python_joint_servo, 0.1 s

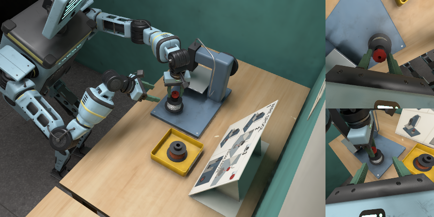R joints 92 18 -40 107 -132 80 16, 609 -12 185, 59 58 -56, 70 -72 0, 70. L joints 127 4 -81 41 -94 100 160, 669 89 119, -1 1 -100, -84 -54 0, 44. Torso joints 331. Base. Camera 1027 -905 1164, -26 62 -74, 90 43 4
right.servo_j([1.606, 0.306, -0.690, 1.864, -2.310, 1.398, 0.281])
right.gripper.move(0.070)
left.servo_j([2.218, 0.067, -1.409, 0.710, -1.646, 1.753, 2.787])
left.gripper.move(0.044)
torso.move(0.331)
base.move(0.000, 0.000, 0.000)

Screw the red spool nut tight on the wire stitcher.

left.gripper.move(0.004)
